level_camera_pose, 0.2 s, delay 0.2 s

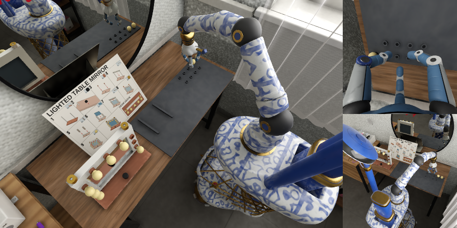R 122 791 817, 22 97 7, -88 22 -42, 40, tips 0 -28 146, 24 14 146, -24 14 146. Base. Camera 905, 0 86 51, 100 0 0
R530698454522597507412522458040t500500500i500500500m500500500 B500500500

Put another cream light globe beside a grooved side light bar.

R535704474500600500404501471040
